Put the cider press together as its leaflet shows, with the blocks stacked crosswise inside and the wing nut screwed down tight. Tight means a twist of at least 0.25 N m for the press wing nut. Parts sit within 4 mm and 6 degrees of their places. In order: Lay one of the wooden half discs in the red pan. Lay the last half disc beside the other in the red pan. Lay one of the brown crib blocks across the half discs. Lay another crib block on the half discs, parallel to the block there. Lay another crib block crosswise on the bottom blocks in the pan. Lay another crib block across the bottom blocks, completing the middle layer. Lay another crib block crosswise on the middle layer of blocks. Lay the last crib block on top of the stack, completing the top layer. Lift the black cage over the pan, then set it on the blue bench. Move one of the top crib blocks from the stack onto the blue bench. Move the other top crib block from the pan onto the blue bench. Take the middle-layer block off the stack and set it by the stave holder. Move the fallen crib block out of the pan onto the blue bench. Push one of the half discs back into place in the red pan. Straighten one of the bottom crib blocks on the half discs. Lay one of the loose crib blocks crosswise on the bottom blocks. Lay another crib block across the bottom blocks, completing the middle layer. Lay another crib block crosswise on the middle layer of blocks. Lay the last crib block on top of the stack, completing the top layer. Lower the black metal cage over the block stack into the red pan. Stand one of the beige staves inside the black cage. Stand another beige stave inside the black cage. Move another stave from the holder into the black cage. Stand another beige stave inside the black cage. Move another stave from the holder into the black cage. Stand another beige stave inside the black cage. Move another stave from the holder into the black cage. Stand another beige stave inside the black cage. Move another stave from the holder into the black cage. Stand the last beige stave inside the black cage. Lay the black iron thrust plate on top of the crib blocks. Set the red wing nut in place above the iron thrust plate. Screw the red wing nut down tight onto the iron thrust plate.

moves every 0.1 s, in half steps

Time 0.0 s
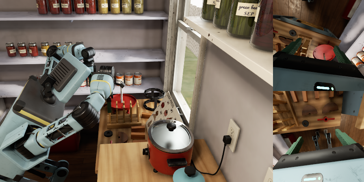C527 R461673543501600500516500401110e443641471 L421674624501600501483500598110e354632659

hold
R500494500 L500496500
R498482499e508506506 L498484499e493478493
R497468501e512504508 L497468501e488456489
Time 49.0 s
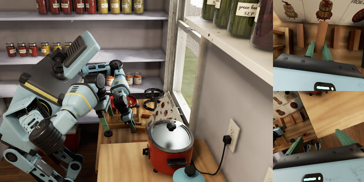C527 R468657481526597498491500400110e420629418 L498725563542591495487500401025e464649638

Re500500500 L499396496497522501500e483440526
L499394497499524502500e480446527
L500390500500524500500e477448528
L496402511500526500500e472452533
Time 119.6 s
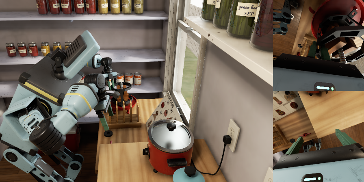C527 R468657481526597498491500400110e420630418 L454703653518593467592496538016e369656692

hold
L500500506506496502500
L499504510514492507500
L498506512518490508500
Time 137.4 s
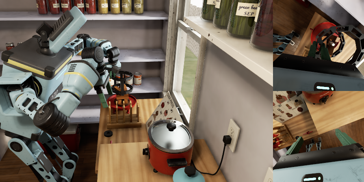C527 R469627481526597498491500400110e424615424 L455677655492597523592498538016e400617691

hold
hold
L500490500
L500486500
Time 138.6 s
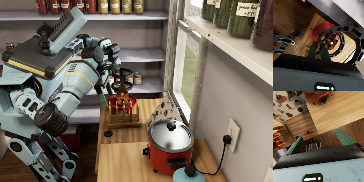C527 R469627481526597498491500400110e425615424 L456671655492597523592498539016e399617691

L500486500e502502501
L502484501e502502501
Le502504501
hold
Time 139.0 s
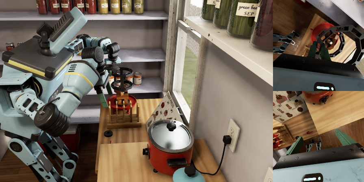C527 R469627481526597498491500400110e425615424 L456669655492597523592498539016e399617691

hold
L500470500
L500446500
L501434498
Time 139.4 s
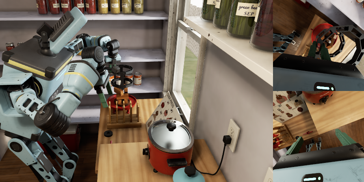C527 R469627481526597498491500400110e425615424 L456664655492597523592498539016e399617691

L501440490501502498500
L511454462501512496500
L520470431501522496500
L524484407503528497500
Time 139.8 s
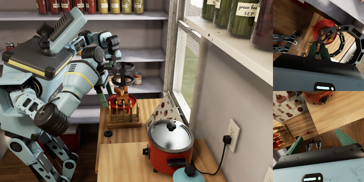C527 R469627481526597498491500400110e425615424 L458654645495597524596498528016e405610688

L525494397501530496500
L527504393501532496500
L529508393501532496500
L530514396501528498500
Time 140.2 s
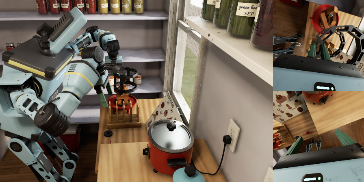C527 R469627481526597498491500400110e425615424 L463656622500597525600498505016e423600677

L530518396499524497500
L530522396499524496500e574474420
L532522397499524496500e569478416
L531524399501524496500e566488413
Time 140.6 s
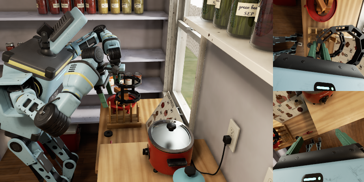C527 R469627481526597498491500400110e425615424 L469662599504597524599499486016e439595660

L531526399499522496500e563502410
L531526399499524496500e556506413
L532532401499524496500e550510412
L529550411499524496500e542520415
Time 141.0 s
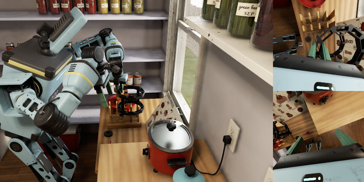C527 R469627481526597498491500400110e425615424 L475670578509597524595499469016e451596641

L524570426499522496500e536534432
L518586449499520496500e529544447
L512600470499516496500e524554462
L510602484499514496500e518554472
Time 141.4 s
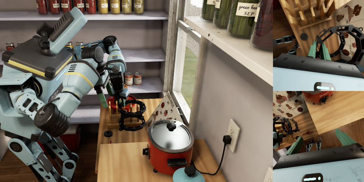C527 R469627481526597498491500400110e425615424 L477689567513597522589499455016e458606627

L507602492499512497500e515560482
L506592496499508497500e511556487
L504582499e507546486
L504568501e505538487
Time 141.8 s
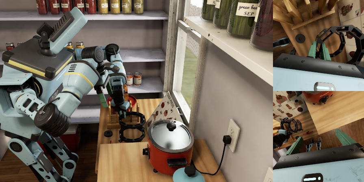C527 R469627481526597498491500400110e425615424 L478709566513597521587499451016e461618623

L501560503e503536491
L499538502e501524496
L502516501e501510498
L503502499e500502500
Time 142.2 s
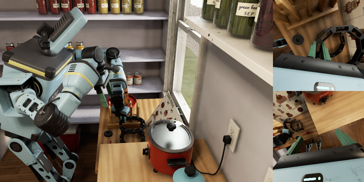C527 R469627481526597498491500400110e425615424 L478717566513597521587499451016e462623621

L500502500e499502502
Le499498502
hold
L500496500497500497500
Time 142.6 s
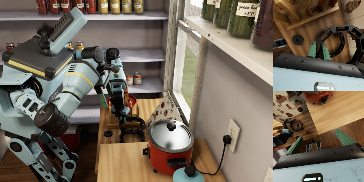C527 R469627481526597498491500400110e425615424 L478717566513597521587499451016e461624621

L501494498
hold
L501500498
L500506500
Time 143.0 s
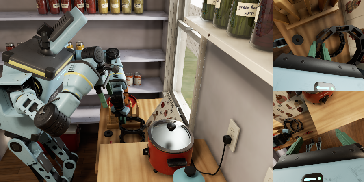C527 R469627481526597498491500400110e425615424 L478718566514597520587498451016e461624621

L500508500
L500508500
L501506498
L501508498
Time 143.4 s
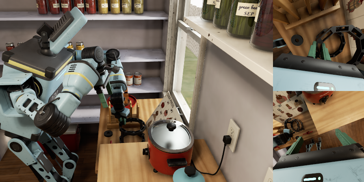C527 R469627481526597498491500400110e425615424 L478720566514597520587498451016e461626621

L501508498
L500508500
L500496500
hold
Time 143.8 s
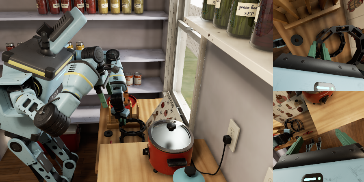C527 R469627481526597498491500400110e425615424 L478721566514597520587498451016e461626620

hold
hold
hold
hold
L500502500500500500524
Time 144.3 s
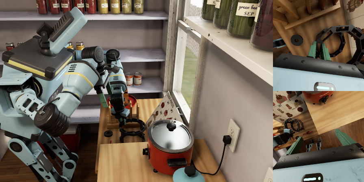C527 R469627481526597498491500400110e425615424 L478721566513597520587498451016e461626621

L500498500
L500472500
L499444502
L497434516498502499500
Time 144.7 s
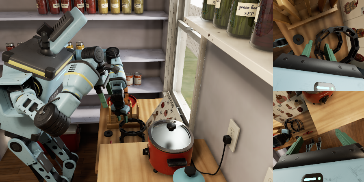C527 R469627481526597498491500400110e425615424 L478713566514597520587498451040e461623622

L493438538497504501500
L490450564495510502500e478458575
L487464585494512504505
L485470592494514504500
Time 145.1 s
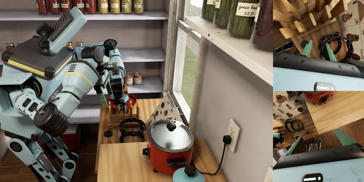C527 R469627481526597498491500400110e425615424 L476703581513598516583498445045e457614638

L484470594494514504517
L486470595494514504500e441482602
L486472595494514504512e432484597
L483476596494514504500e426494591
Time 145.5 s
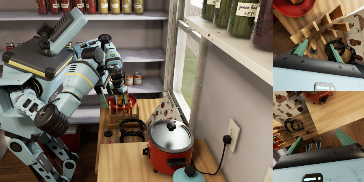C527 R468627481526597498491500400110e425615424 L473696602512599510577497436070e444611660

L486476595495514502513e415502591
L483486598496512505500e414520582
L487482597495512502512e405524577
L480494599494514504500
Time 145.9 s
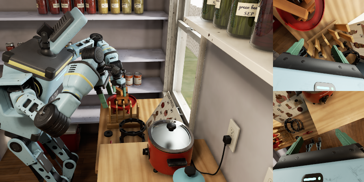C527 R469627481526597498491500400110e425615424 L470693623510599505570497429094e425614679

L485490598494514504504
L485494598496514505500
L485494597496514505511
L487496593496514505500
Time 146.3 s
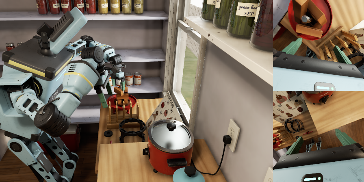C527 R468627481526597498491500400110e425615424 L467691644506600501563497422109e406620689

L487496585497512503500
L491498556497508501500
L495498526
L500498506502502501500
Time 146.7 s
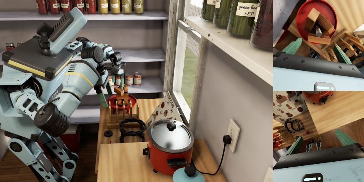C527 R468627481526597498491500400110e425615424 L466691654505600499559496419109e396624692

L501500503
hold
hold
hold
hold
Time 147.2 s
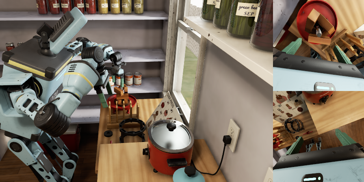C527 R468627481526597498491500400110e425615424 L466691655504600500559497419109e396624692

L503526497501494504500
L508552494500490506500
L508560496500492506500
L503552499
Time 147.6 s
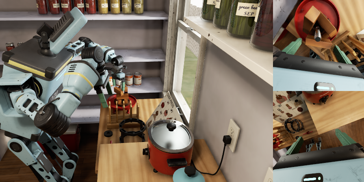C527 R469627481526597498491500400110e425615424 L467700654501600500562499422109e402623691

L499536502
L500520500501500498500
L500510500
hold
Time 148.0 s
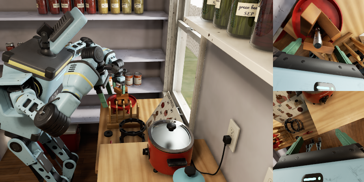C527 R468627481526597498491500400110e425615424 L467705654501600500563499422109e403624690

L500500500
hold
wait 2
L500500500500500500473
hold
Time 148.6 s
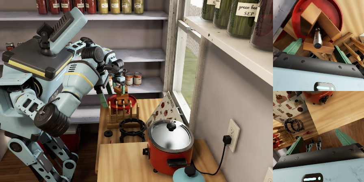C527 R468627481526597498491500400110e425615424 L467705654501600500563499422100e403624690

hold
hold
hold
hold
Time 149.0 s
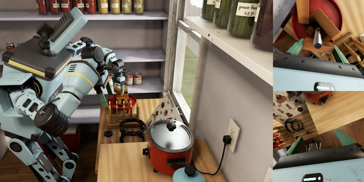C527 R468627481526597498491500400110e425615424 L467705654501600500563499422093e403624690

L500496500
L501470498
L505444493
L526436475500502500500
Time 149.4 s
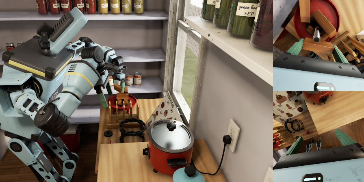C527 R468627481526597498491500400110e425615424 L468697653501600500563499422093e402623691

L549442458
L565450447499502502500
L573458443e583464461
L577476449500502500500e586468454
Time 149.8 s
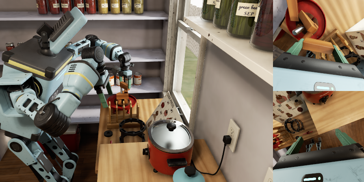C527 R469627481526597498491500400110e425615424 L480688643500600500562500421093e416617685

L580500458500504500500e578480453
L575538480
L568562498501502498500
L557578512501502498500
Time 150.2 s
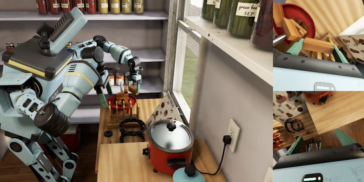C527 R469627481526597498491500400110e425615424 L497697637500600500560500420093e432617675

L549584517
L546586520501502498500
L546588520
L548588521501502498500
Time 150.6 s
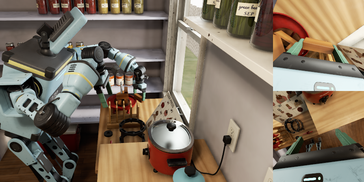C527 R468627481526597498491500400110e425615424 L507716640499600500559500419093e441626666

L547586523
L543584521501502498500
L540582520
L527572514503502499500
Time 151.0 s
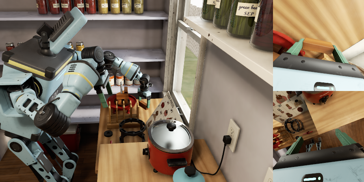C527 R469627481526597498491500400110e425615424 L516734644499600499558500418093e448640654

L510558508
L502538505
L501520504
L501508503
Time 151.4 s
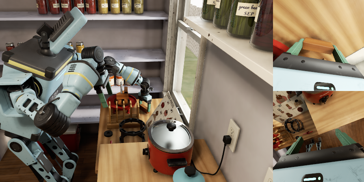C527 R468627481526597498491500400110e425615424 L517741644499600500557500418093e450648647

L499504502
L500504500
L500506500
L500508500
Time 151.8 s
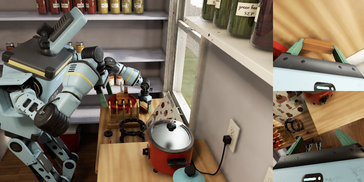C527 R468627481526597498491500400110e425615424 L517742644499600500557500418093e450649646

L500506500
L500504500
hold
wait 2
L500502500
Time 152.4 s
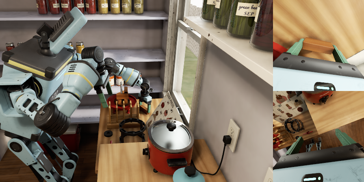C527 R468627481526597498491500400110e425615424 L517743644499600500557500418093e450650645

L500506500500500500517
hold
hold
hold
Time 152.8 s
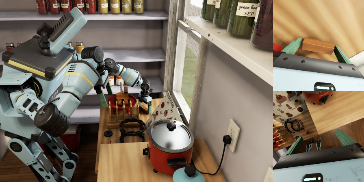C527 R469627481526597498491500400110e425615424 L517744644499600500557500418110e450650644

L500494500
L500470500
L497440501500498500500
L489422502497490501500e490430552
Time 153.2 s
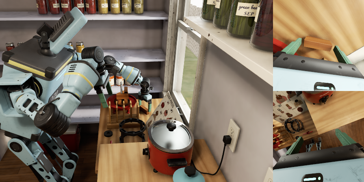C527 R469627481526597498491500400110e425615424 L517737644500600500558500418110e449645649

L479416505497478503500e483428554
L470410508496464505500
L461408510495454509492
L456406512495450509500
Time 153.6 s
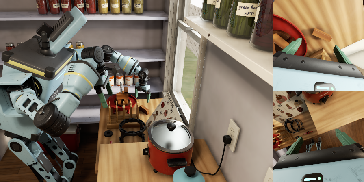C527 R469627481526597498491500400110e425615424 L511718646497600498576501435110e444630662

L456406512495448507475
L456406512494448506500
L453408513491448507481
L438424519491446507500
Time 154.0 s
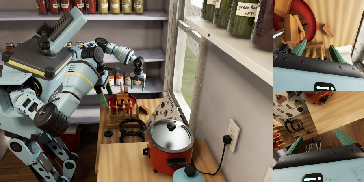C527 R468627481526597498491500400110e425615424 L502698649495600492595502468071e433620674

L424442524492444506473
L416468528492448506500
L421486527492456504500
L445496519495472502500
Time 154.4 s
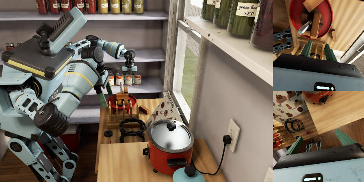C527 R468627481526597498491500400110e425615424 L485689655497599486600504505044e414619686

L476498509497486501500
L493500502
hold
hold
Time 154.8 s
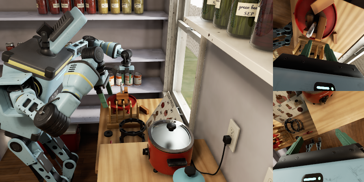C527 R469627481526597498491500400110e425615424 L482689656498599484599504512044e410620688

hold
L497514497511504500500
L495530496522506499500
L496538494522506499500e517496493
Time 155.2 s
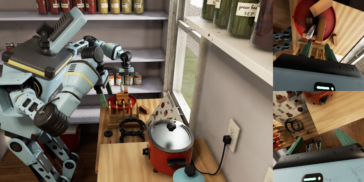C527 R468627481526597498491500400110e425615424 L481693656498600494600503509044e411620687

L497538497515506499500e520496492
L500538500
L499538502503500499500
L500530500
